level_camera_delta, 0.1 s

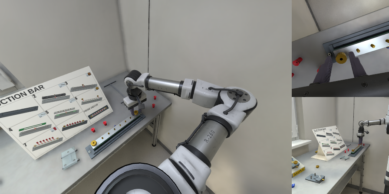R -54 530 403, 0 100 -1, -80 -1 -60, 39. Base. Head -9 46. Camera 598, 0 72 70, 100 0 0

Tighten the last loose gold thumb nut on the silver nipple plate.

R498504499500500500500 B500500500
